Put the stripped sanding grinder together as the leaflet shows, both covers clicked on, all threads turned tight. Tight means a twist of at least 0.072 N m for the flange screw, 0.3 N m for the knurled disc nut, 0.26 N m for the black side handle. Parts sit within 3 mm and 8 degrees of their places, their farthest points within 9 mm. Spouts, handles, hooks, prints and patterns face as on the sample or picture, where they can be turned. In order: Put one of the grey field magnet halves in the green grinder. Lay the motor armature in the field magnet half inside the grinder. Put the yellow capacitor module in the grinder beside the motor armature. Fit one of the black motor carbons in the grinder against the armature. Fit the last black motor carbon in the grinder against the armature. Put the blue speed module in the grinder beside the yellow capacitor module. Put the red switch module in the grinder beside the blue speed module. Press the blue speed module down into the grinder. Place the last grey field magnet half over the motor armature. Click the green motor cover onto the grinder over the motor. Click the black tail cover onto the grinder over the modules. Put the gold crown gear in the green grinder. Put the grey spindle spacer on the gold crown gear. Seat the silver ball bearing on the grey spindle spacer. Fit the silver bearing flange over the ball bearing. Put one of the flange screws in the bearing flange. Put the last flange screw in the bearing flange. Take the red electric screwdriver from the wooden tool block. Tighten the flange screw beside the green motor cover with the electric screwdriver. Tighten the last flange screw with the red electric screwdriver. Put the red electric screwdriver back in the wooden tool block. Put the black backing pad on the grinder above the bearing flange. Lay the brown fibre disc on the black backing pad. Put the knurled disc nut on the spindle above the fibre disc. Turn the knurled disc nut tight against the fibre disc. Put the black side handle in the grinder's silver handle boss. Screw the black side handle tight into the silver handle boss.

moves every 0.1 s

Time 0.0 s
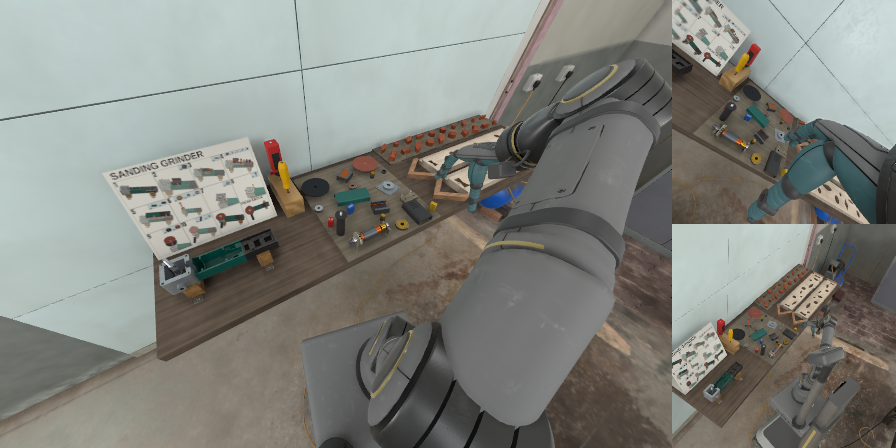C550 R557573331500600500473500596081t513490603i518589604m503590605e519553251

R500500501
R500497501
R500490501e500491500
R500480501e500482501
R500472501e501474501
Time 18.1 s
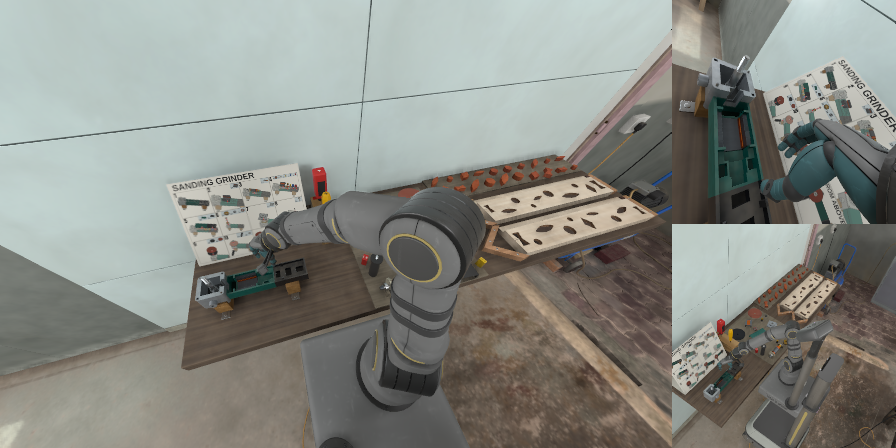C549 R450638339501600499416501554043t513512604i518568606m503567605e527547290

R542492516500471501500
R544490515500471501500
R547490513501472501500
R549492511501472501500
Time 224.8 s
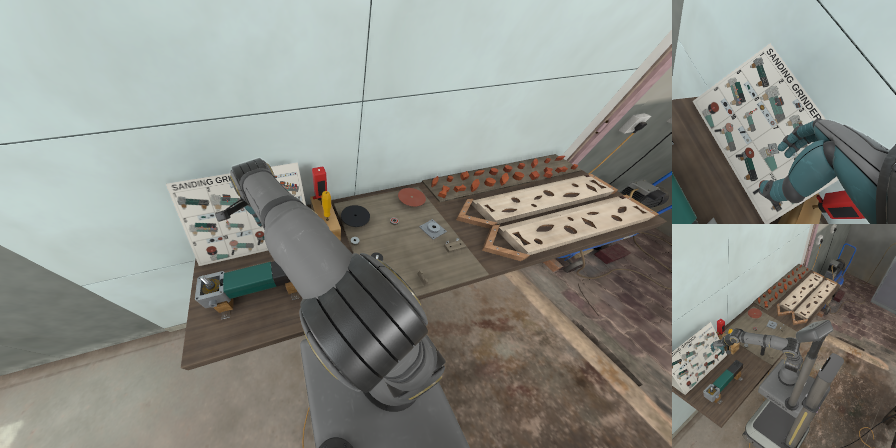C549 R450613354500600500449500586043t513511604i518567605m504567605e507554267

R568494541500499500500e533489522
R569496541e532491522
R570497540e528494520
R570499539
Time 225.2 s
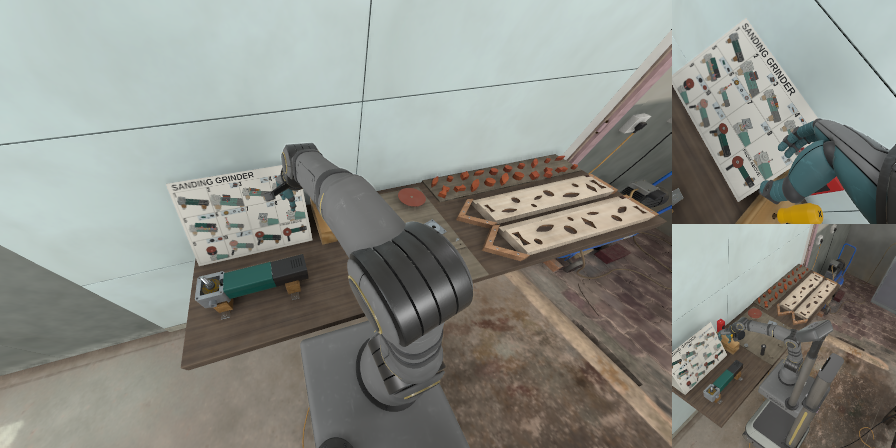C549 R471612366500600500448500585043t513511604i518567605m504567605e517550274

R570502538
R570504537
R570507536
R571510535
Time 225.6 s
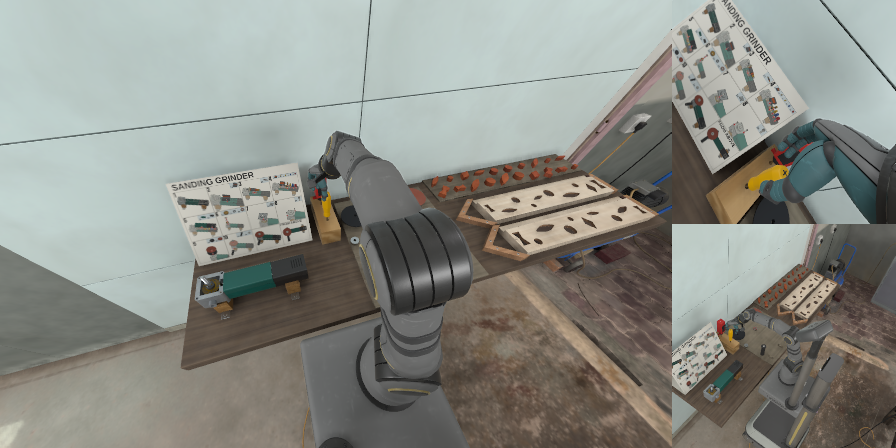C549 R491613377500600500448501585043t513511604i518567605m504567605e520550280

R571513535
R572517533
R572520532e490515541
R572525529500499500500e495517545
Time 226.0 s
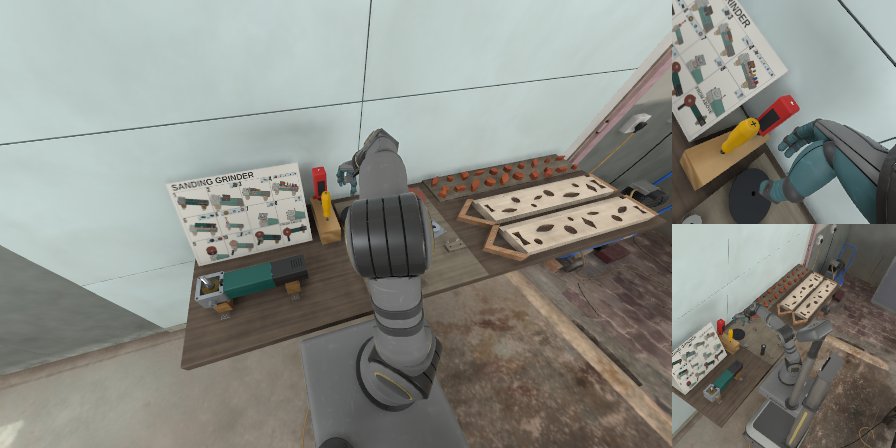C549 R513618387500600499448501585043t513511604i518567605m504567605e516553289

R571528527e500520547
R570533524e507521547
R568536521e512523546
R566541517e517525544
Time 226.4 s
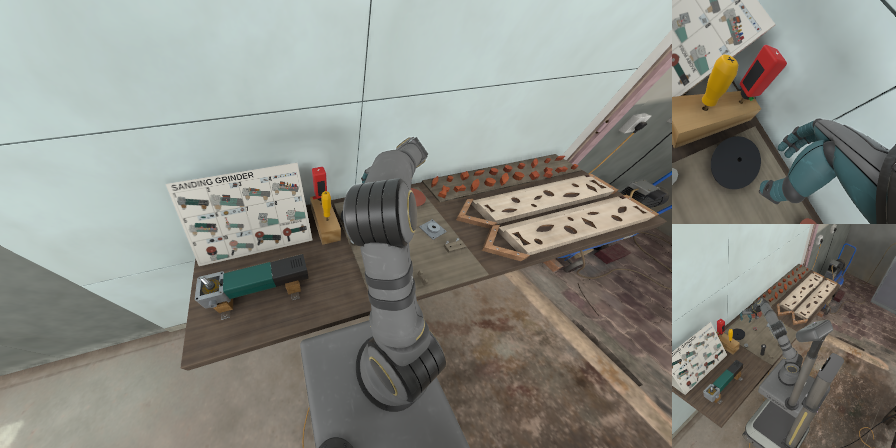C549 R533628394500600499447501585043t513511604i518567605m504567605e517560304

R564546513501500500500e520527542
R559552508
R553557503
R543559498
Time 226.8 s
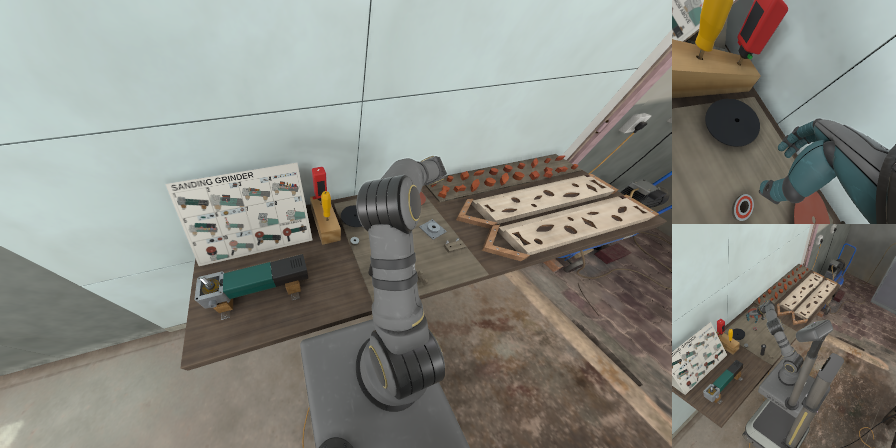C549 R551644396500600500447500585043t513511604i518567605m504567605e523568316

R533558496
R521550496500500500500
R512539497
R506524498
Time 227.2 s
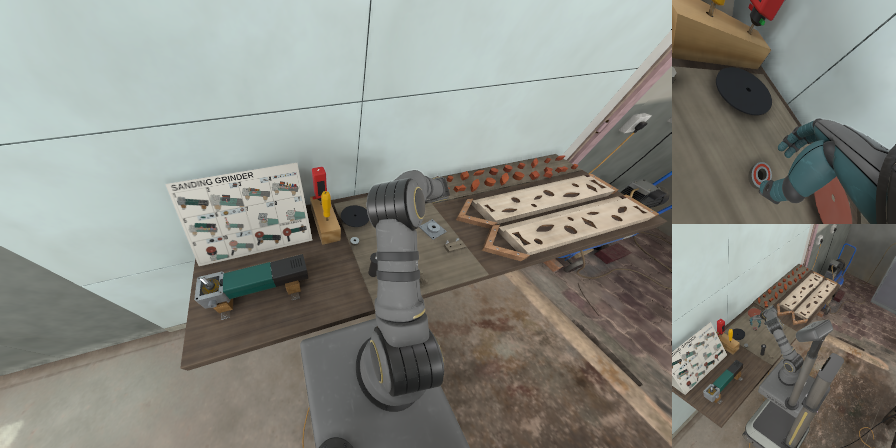C549 R557659395500600500447500585043t513511604i518567605m504567605e528575323

R502512499
R501505499
hold
hold
hold
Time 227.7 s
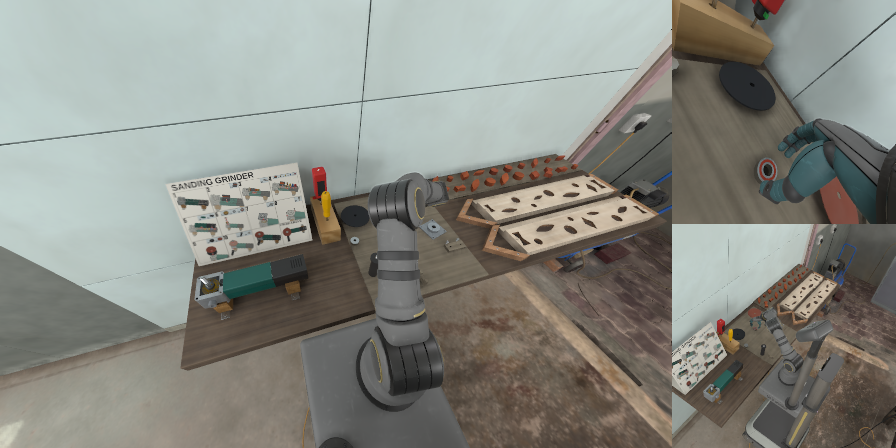C549 R558661395500600500447500585043t513511604i518567605m504567605e529576324

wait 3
R499499500
hold
hold
R500500499
hold
hold
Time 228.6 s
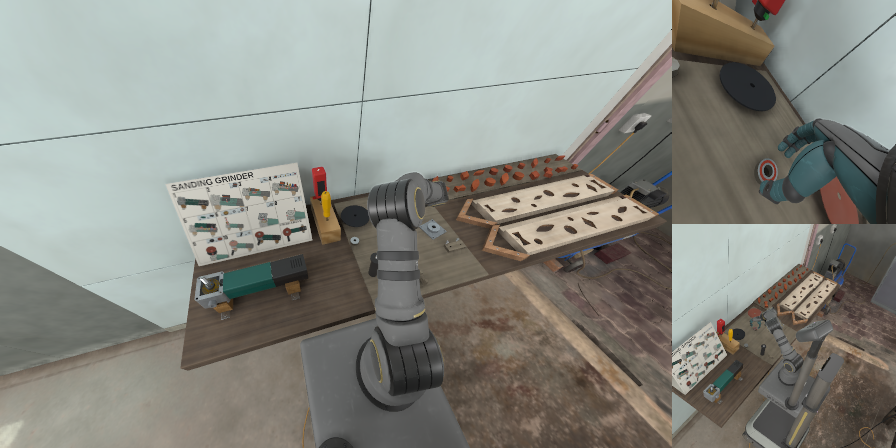C549 R557661395500600500447500584043t513511604i518567605m504567605e529576323

hold
R501504500
R501509499
R501513499
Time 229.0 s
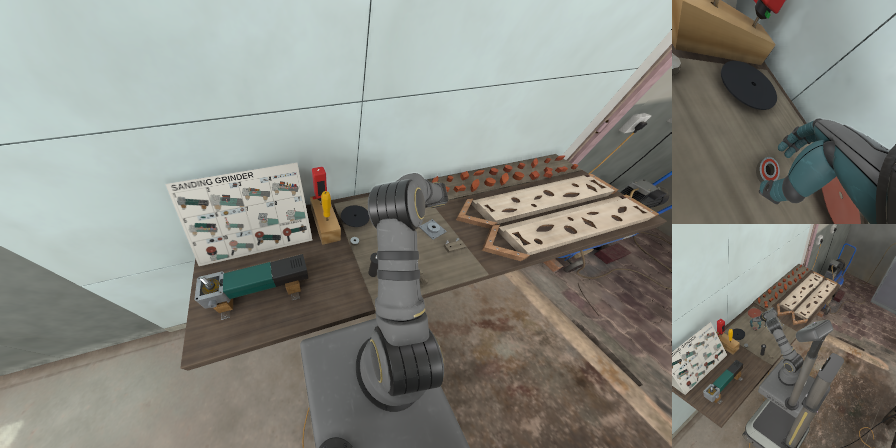C549 R558662395500600500446500584043t513511604i518567605m504567605e529576324

R501514499
R500512499
R500508500e498506504
R500505500
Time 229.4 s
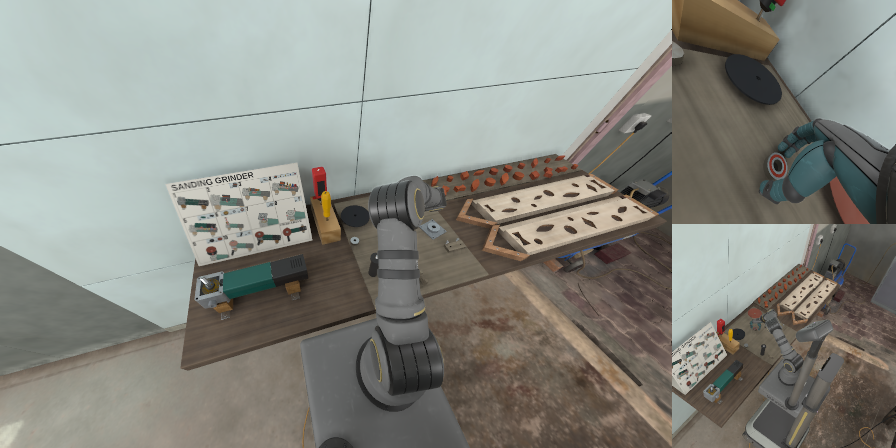C549 R558666394500600500447500585043t513511604i518567605m504567605e530578325

hold
hold
R500500500t500503500i500497500m500497500
Rt500505500i500495500m500495500
hold
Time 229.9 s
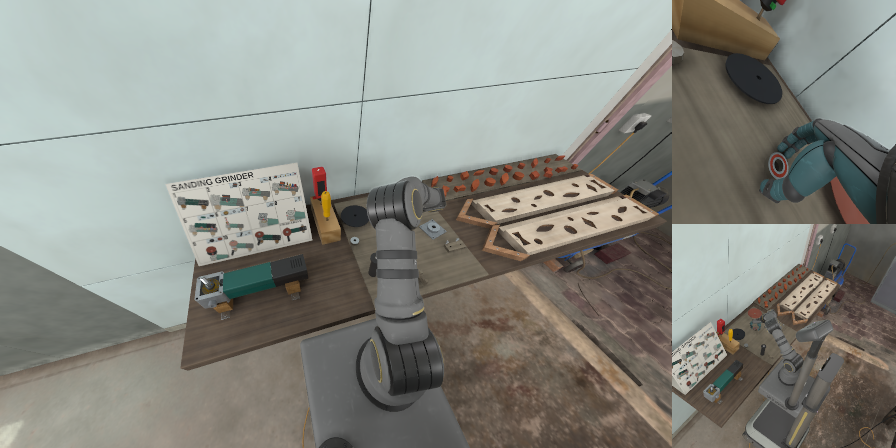C549 R558666394500600500446500584039t513513604i518564605m504565605e529578325

Rt500505500i500495500m500495500
Ri500495500m500495500
Rt500503500i500495500m500495500
Rt500503500i500495500m500495500
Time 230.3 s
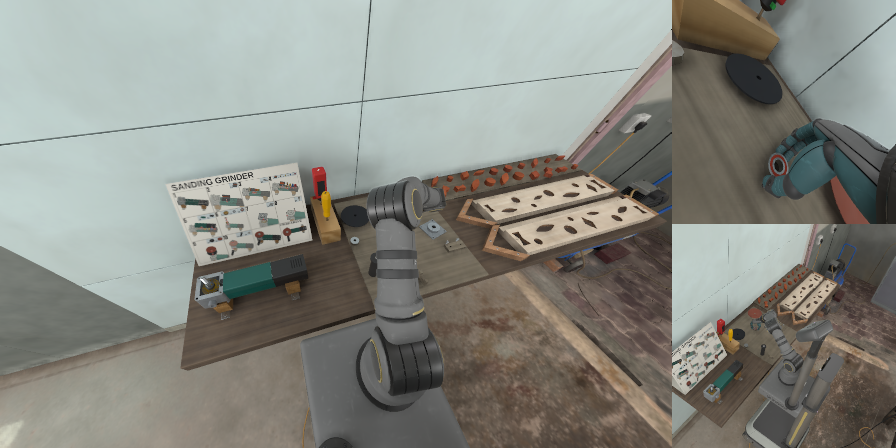C549 R558666394500600500447500584029t513517604i518559605m504559605e529578325

Rt500503500i500495500m500495500
Rt500499500i500499500m499500500
Rt500506499i499496499m500499499
Rt500513498i499493498m500497499
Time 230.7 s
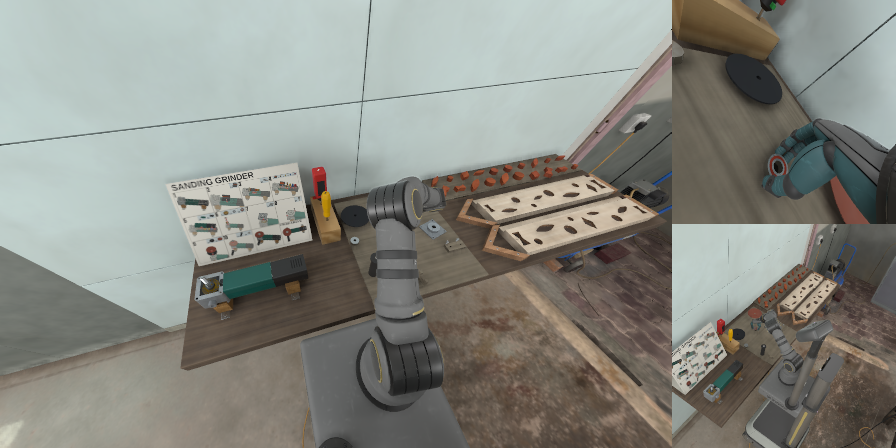C549 R558666394500600500447500584027t513518604i518557605m503557605e529578325

Rt501517496i499490497m500495498
hold
Rt501516496i500489497m500493498
Rm501493498
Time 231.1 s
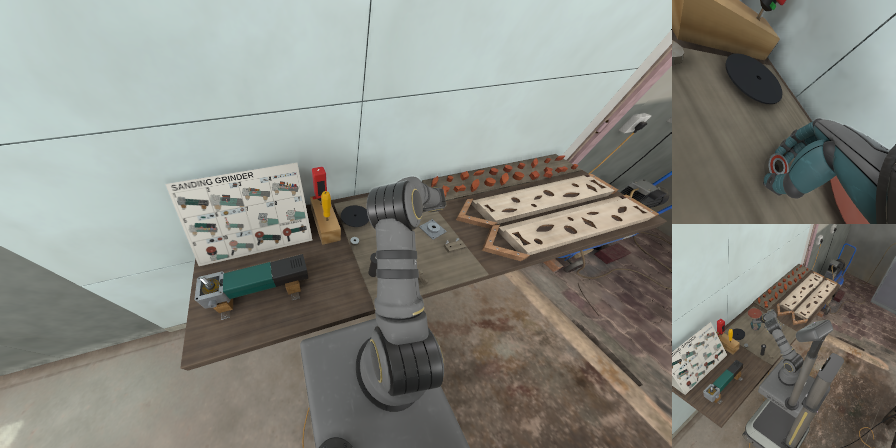C549 R558666394500600500447500585025t513520604i518556605m503557605e529578325

hold
Ri499489497
hold
hold
R497490499500498500500
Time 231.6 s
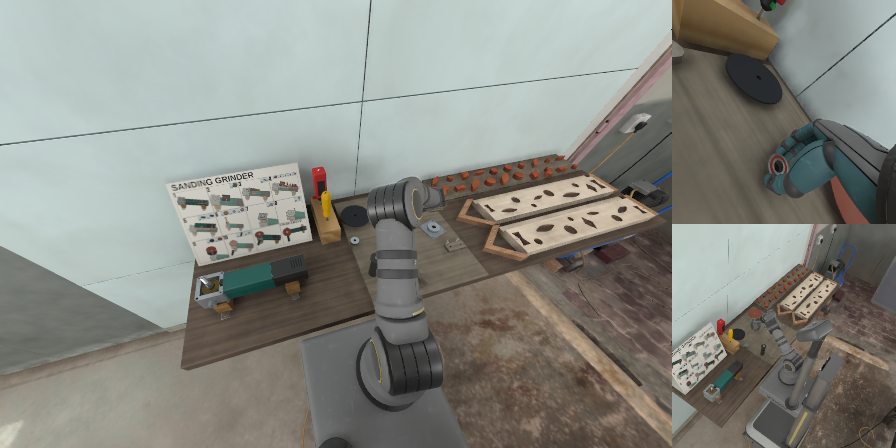C549 R558666394500600500447500584025t513519604i518556605m503557605e529578325

R492481496500497500500
R477474489500494500500
R461472480500492500500
R446473472500491500500
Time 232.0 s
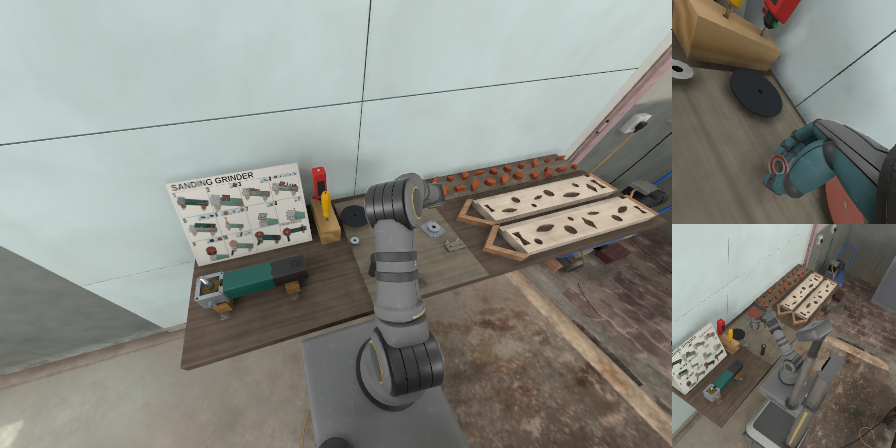C549 R552660392500600500443500582025t513519604i518556605m503557605e526573321

R439476467500492500500e475463459
R435478465500493500500
R434480464499493500500
R433481464499494500500
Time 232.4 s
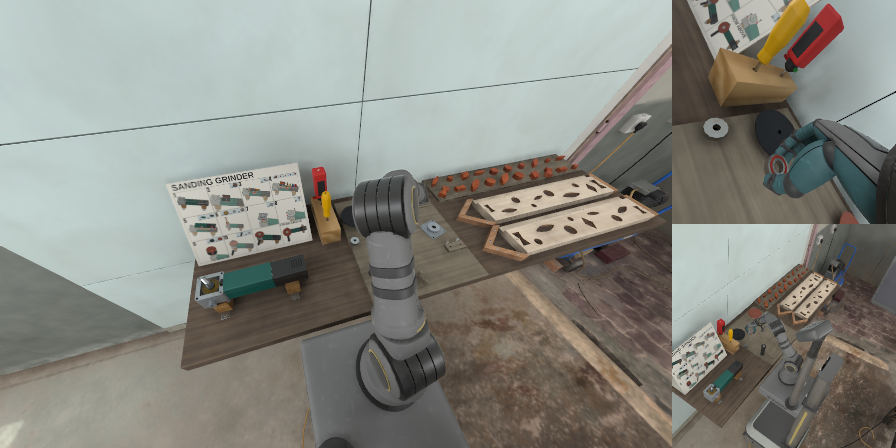C549 R534653382501600501436500577025t513519604i518556605m503557605e520562308

R433482464499494501500
R433482464499495501500
R433483464500495501500
R433483464500495500500
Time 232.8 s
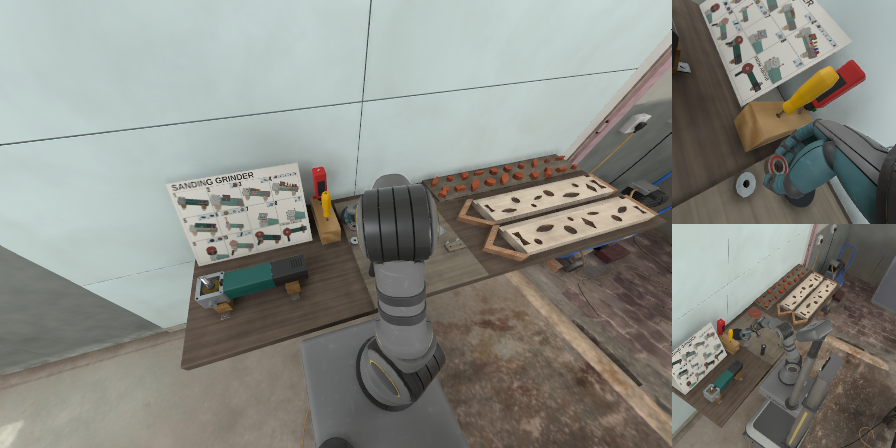C549 R514648371500600500432500574025t513519604i518556605m503557605e520554293

R433483464500495500500
R433483464499495500500
R433484465500495500500
R433484465500495501500
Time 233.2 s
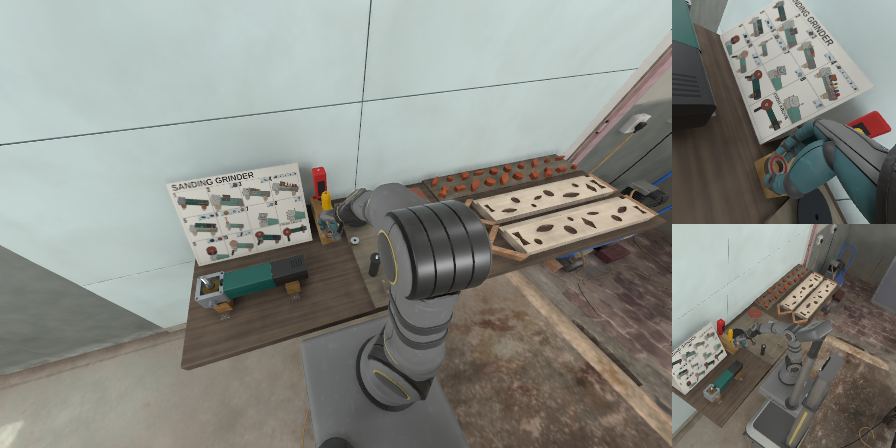C549 R493643360501600500429501570025t513519604i518556605m503557605e525550282

R433484465500496501500
R433484464500496501500
R433485464500496501500
R432485464500495501500
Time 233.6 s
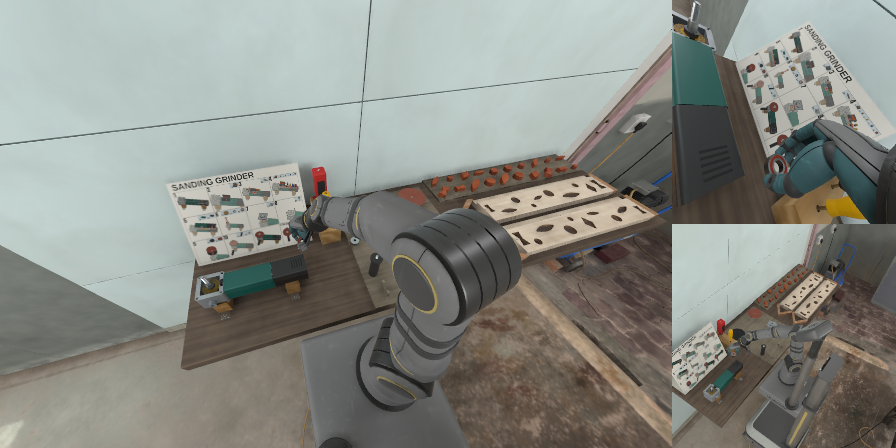C549 R473638349501600500425500566025t513519604i518556605m503557605e528549278

R432485464500496501500
R432485464499495500500
R433486464499496500500
R433486464500495500500
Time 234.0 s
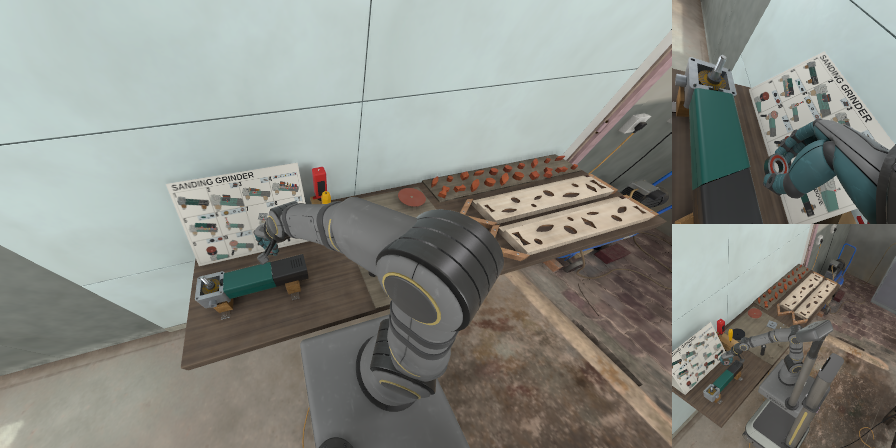C549 R452634339501600500422501563025t513519604i518556605m503557605e524550277

R433487464500495501500
R432487463500494501500e468507496
R433488464500494501500e465508494
R436490465500493501500
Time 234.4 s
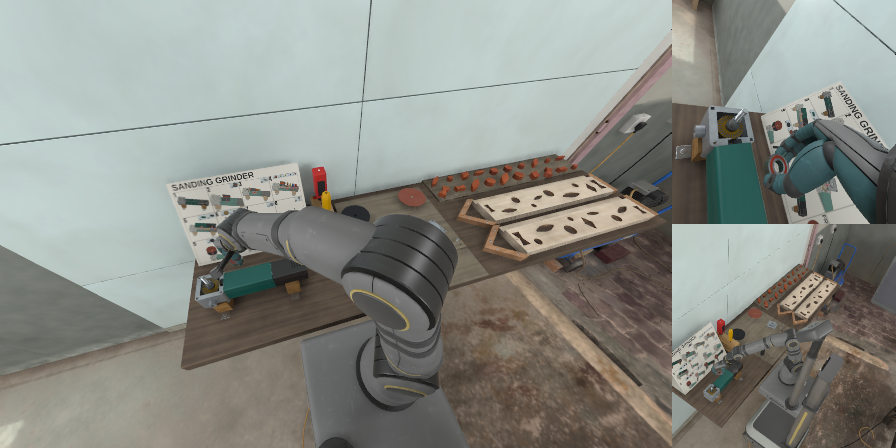C549 R432630327501600500419501558025t513519604i518556605m503557605e515551276

R443493469500492501500
R456500476500492501500
R470506483499493501500
R483507491500495501500
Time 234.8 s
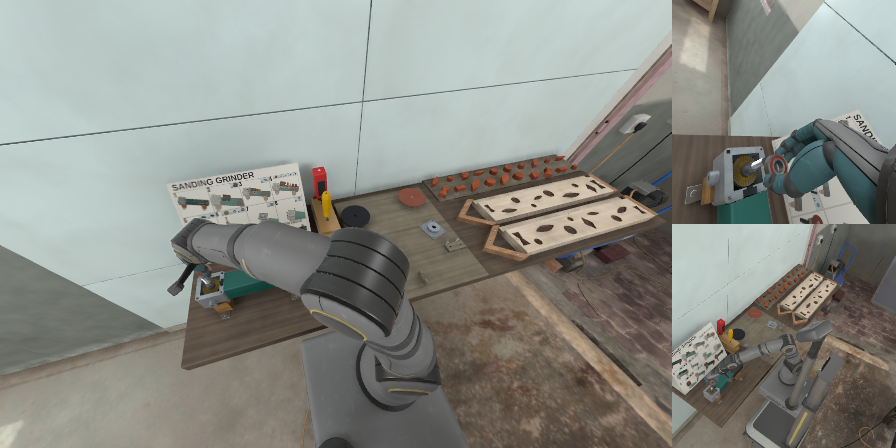C549 R416630319501600500414500551025t513519604i518556605m503557605e506554276

hold
R498502499500498500500
hold
hold
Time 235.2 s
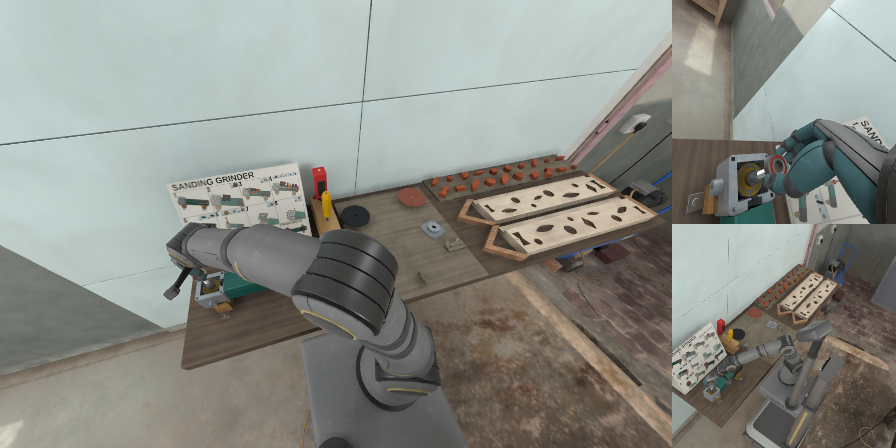C549 R414631318500600500413500549025t513519604i518556605m503557605e504555276

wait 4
R502499502
hold
hold
hold
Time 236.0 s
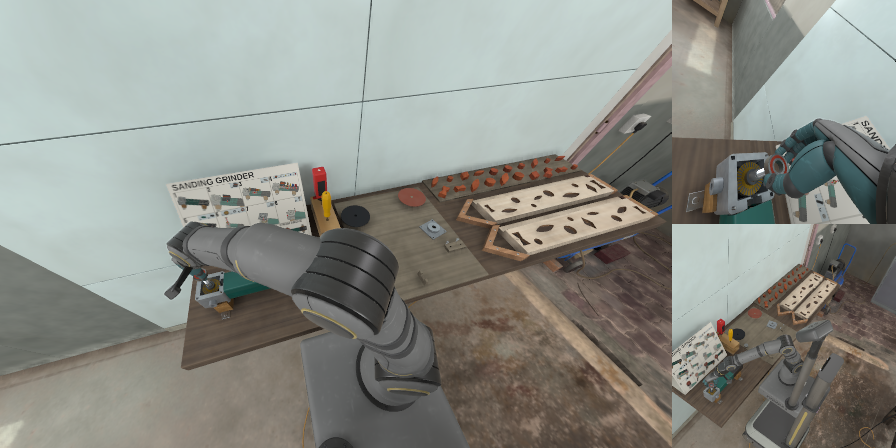C549 R414631318501600500413500549025t513519604i518556605m503557605e504555276

hold
R501503500
R501508500501501500500
R501513500
R501516501
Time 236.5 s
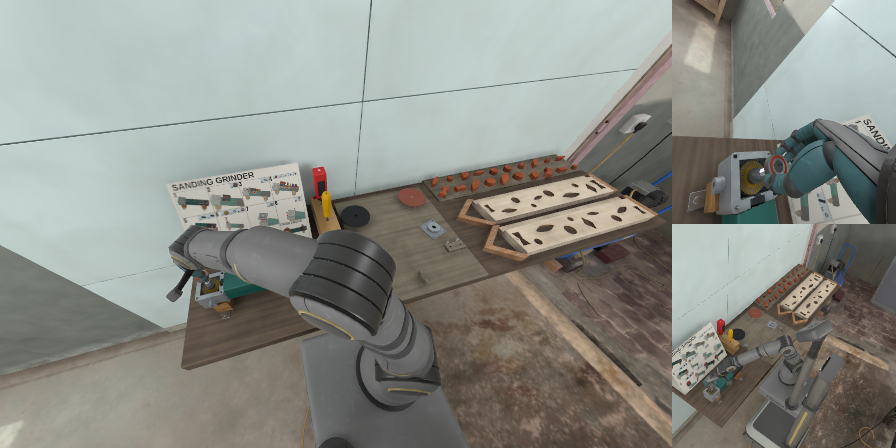C549 R414634318501600501413500549025t513519604i518556605m503557605e504555276

R501517501
R501517501
R501515501
R501513500
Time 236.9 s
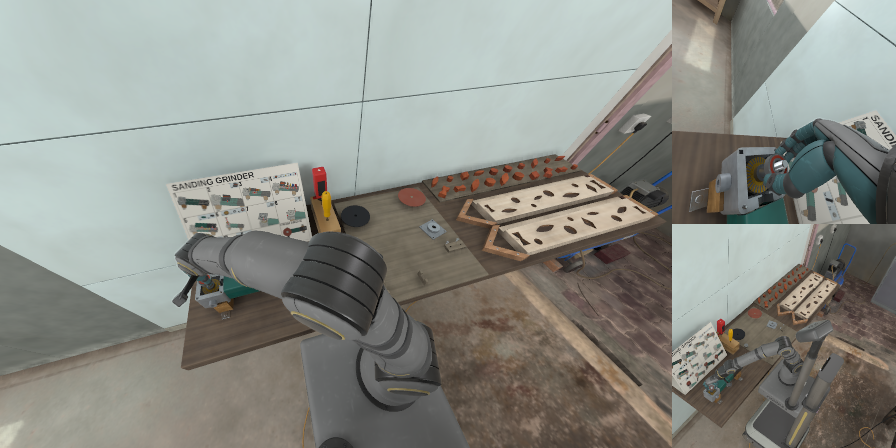C549 R414639318501600501413500549025t513519604i518556605m503557605e502556276

R501509501
R501506501
R501503501
hold
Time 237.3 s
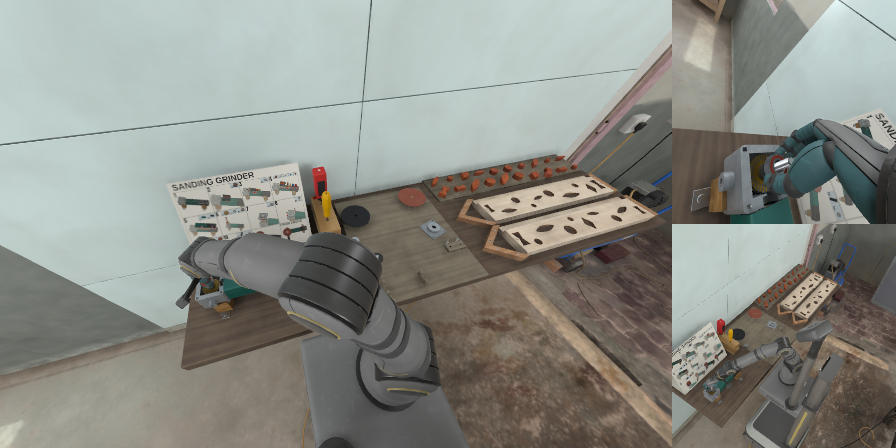C549 R414641318501600501413500549025t513519604i518556605m503557605e501557276

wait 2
Rt501513497i500492498m500495499
Rt500504499i500497499m500498499
Rt500499500i500501500m500501500
Rt500499500i500501500
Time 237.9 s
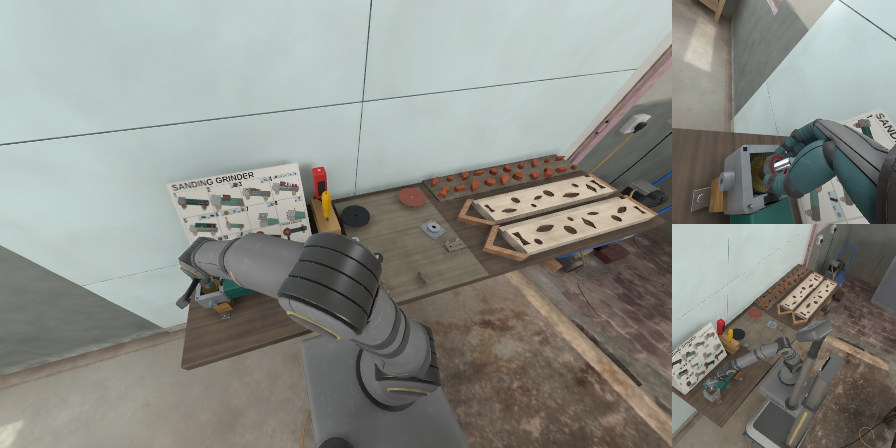C549 R414641318501600501413500549028t513517604i518558605m503558605e500557276

Rt500499500i500502500m500502500
Rt500498500i500502500m500503500
Rt500496500i500506500m500506500
Rt500496500
Rt500498500
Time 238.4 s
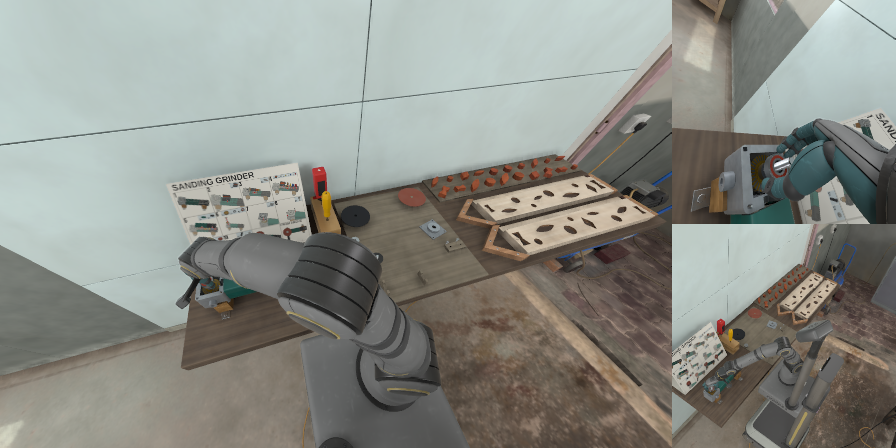C549 R414641318501600501413500549038t513514604i518563605m503564605e500557276

Rt500501500
Rt500501500
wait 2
R502495500499500500500
R502491500t500503500i500497500m500497500
R502488500t500508500i500491500m500491500
R502489501t500504500i500495500m500496500
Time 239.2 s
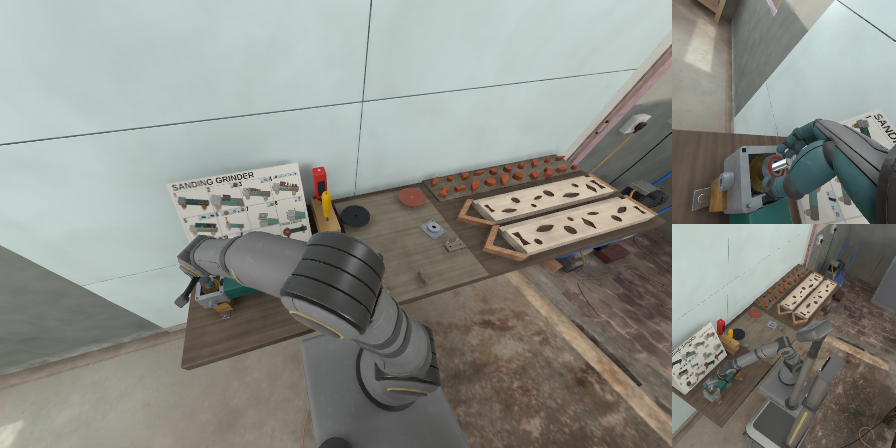C549 R415639318501600500413500549031t513517604i518561605m503561605e501556276

R502492501t500506499i499496499m500498499
Rt500501500i500497500m500498500
Rt500503500i500495500m500495500
Rt500503500
